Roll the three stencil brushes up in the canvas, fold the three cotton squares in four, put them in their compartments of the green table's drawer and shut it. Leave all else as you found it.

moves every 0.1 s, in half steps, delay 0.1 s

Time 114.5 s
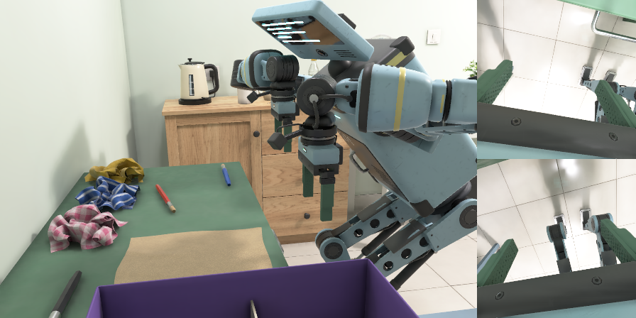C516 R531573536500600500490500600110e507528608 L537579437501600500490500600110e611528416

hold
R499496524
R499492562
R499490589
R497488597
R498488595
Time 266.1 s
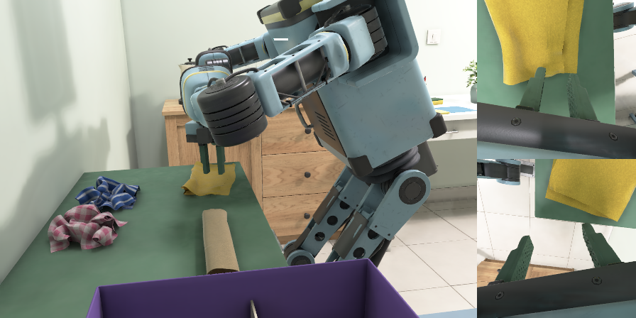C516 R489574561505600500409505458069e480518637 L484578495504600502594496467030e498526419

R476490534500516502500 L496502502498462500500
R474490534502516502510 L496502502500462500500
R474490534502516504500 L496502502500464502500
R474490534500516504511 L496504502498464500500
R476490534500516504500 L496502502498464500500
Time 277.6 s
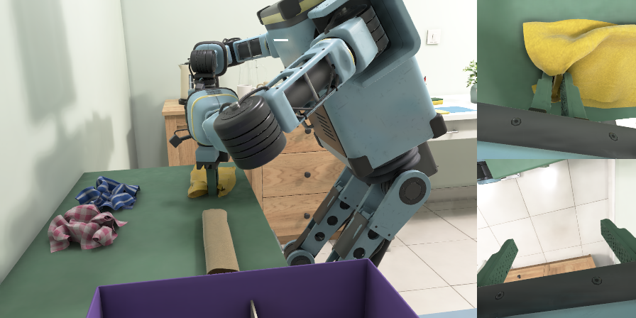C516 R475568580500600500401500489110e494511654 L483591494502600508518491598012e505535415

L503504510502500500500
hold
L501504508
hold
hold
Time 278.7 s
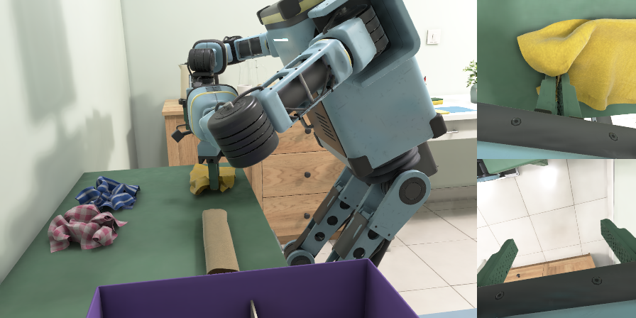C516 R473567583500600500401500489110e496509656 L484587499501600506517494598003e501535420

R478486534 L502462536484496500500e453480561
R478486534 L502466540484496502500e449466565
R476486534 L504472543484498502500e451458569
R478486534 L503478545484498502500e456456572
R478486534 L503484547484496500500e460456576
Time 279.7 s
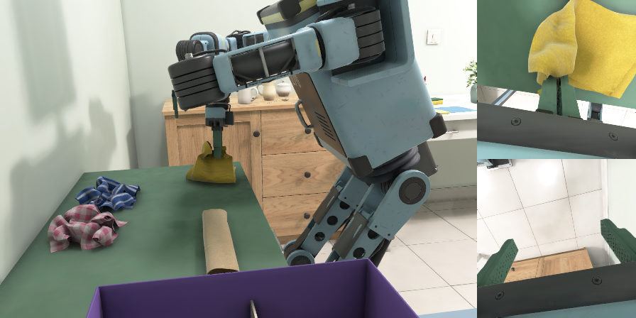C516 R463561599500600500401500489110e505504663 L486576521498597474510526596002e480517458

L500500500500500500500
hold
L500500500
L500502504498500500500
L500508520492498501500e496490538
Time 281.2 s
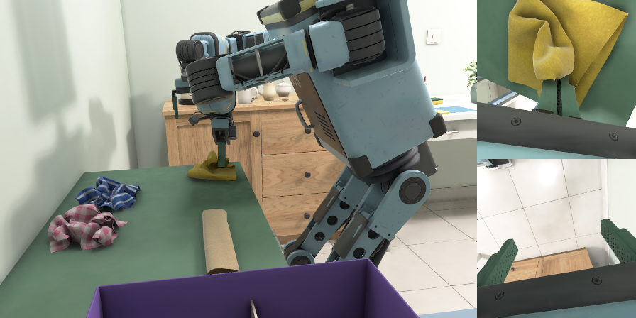C516 R463561599500600500401500489110e504505662 L487588537498587450504550586002e484521490

L500500500
hold
L499500506502500500500
L498500518512500499500
L499498524520500498510
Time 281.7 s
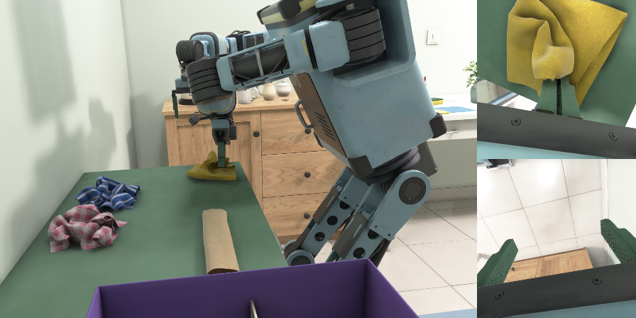C516 R463561599500600500401500489110e504505662 L487588537497587451504549587002e484521490

L499496512514500499500
L498496498504500500517
L499498494
L501498494
L500498496
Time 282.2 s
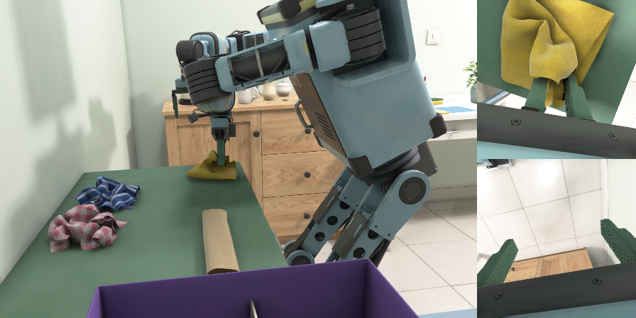C516 R463561599500600500401500489110e504505662 L486588540498591459504541591022e483521487

hold
hold
hold
L501504514516500500503
L499506530530500499504
L500506538532500497500
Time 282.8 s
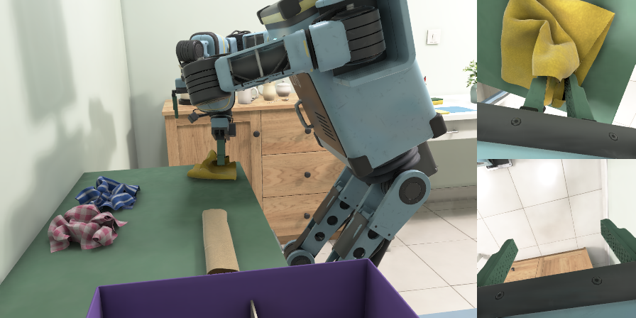C516 R463561599500600500401500489110e504505662 L487588541498593463504537593025e483521485

L500506542530500499500
L501504544526500499500e501506494
L502498542520500498504
L500484534516500500500
L498468522514500499503
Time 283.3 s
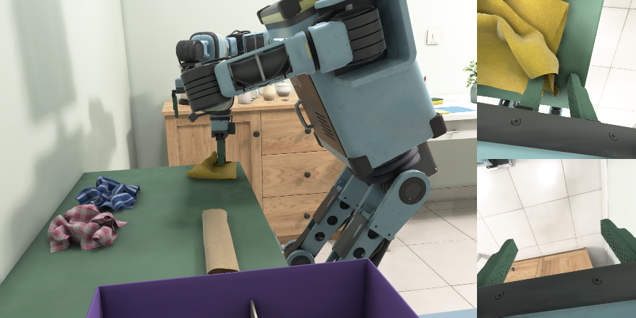C516 R463561599500600500401500489110e505504662 L487589552500599488504512599030e483523482

L488458501512500499500
L480454484508500499503
L478454478506500501500
L476456477506500501500
L475462469
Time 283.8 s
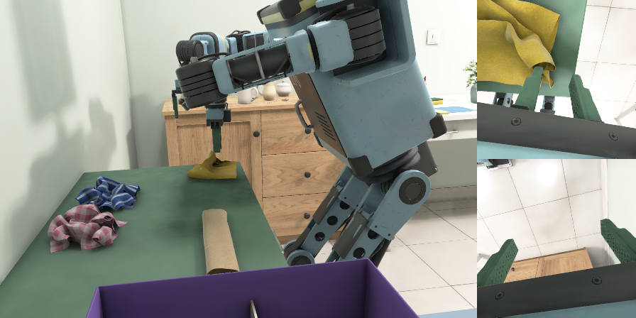C516 R463561599500600500401500489110e505504662 L483578552500600498504502600036e480520475

L472468461
L470470457500500500500e493476455
L472474459
L483484474
hold
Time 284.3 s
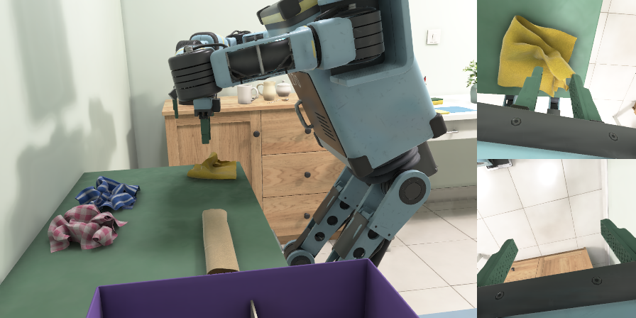C516 R463561599500600500401500489110e504505662 L476569542500600500504500600036e479514464

hold
hold
L521528490500500500482
L542554482500500500464
L550564479
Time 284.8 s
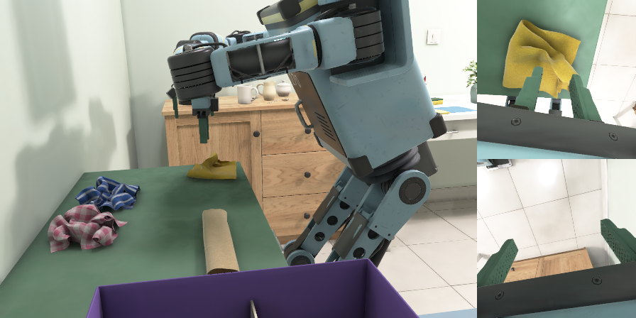C516 R463561599500600500401500489110e504505663 L477570540500600500505500600032e479515462

L548562483
L539562494
L525556509e509528511
L507534527e503514528
L488512537e500504536
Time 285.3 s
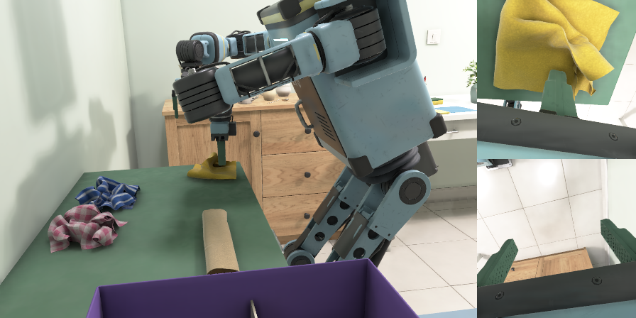C516 R463561599500600500401500489110e505505662 L488587537500600500504500600000e482525460

L472502535e498498534
L461500526
L452500517
L449498511
L449498507
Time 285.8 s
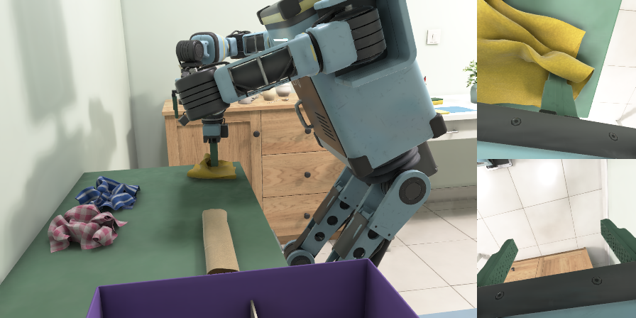C516 R463561599500600500401500489110e504505662 L480589545500600500504500600000e481525468

L455498509
L464496520
L475492530
L483478530
L486460523
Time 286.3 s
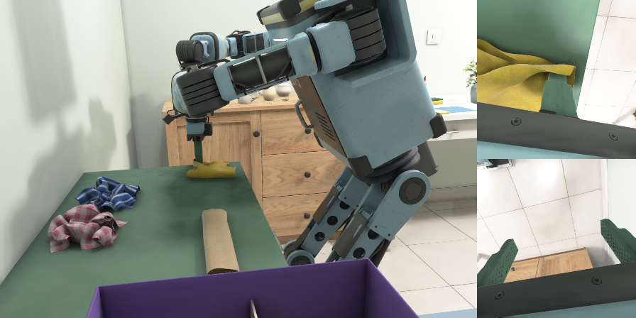C516 R463561599500600500401500489110e504505662 L469587550500600500504500600000e481523475

L482446500e492466501
L480442478e488462479
L477440467e487464468
L479444468
L486464480
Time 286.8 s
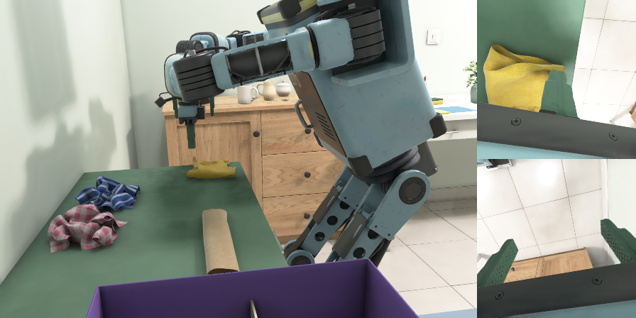C516 R463561599500600500401500489110e504505662 L464574548500600500504500600000e479516472

hold
L500500500
hold
R498500498500498500495 L500500496500502500510
R496500483500496500500 L495496475500516500507
